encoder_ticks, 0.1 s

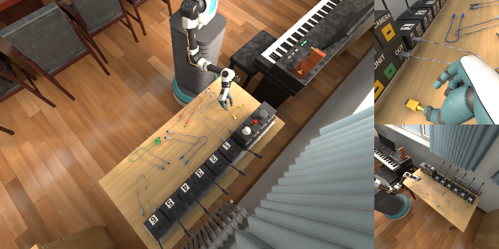R joints 11 8 95 -39 -73 119, 520 -405 71, 69 -13 -71, -18 -98 0, 19, tips 15 23 124, 15 71 125, 6 43 74, -10 40 66, -21 39 59. Torso joints 325. Base. Camera 603 -1019 1199, -20 28 -94, 81 58 0
2177,2144,3128,1606,1220,3400,19,15,23,124,15,71,125,6,43,74,-10,40,66,-21,39,59,325,0,0,2048

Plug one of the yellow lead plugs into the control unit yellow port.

2194,2130,3112,1584,1204,3411,12,16,29,123,16,64,124,6,43,73,-10,40,66,-21,40,59,325,0,0,2048
